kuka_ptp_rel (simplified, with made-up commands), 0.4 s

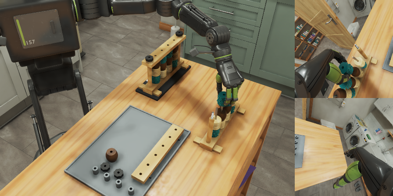R joints 91 33 -55 87 -121 100 -138, 580 -179 341, 0 0 -100, 100 0 0, 96, tips 15 -12 123, 21 106 124, 4 106 125, -13 107 122, -28 104 102. L joints 102 67 -107 58 102 -50 -10, 576 567 171, 1 3 -100, -100 -4 -1, 35, tips 15 -19 124, 23 -70 125, 7 -69 125, -10 -43 56, -22 -41 51. Torso joints 454. Base. Camera 1302 27 938, -71 24 -66, 34 94 -2

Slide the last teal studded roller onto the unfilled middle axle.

L: PTP_REL {A1 -3.20, A2 -0.49, A3 -2.25, A4 -0.47, A5 2.56, A6 4.92, A7 -1.00}
L: GRIP(20.2)
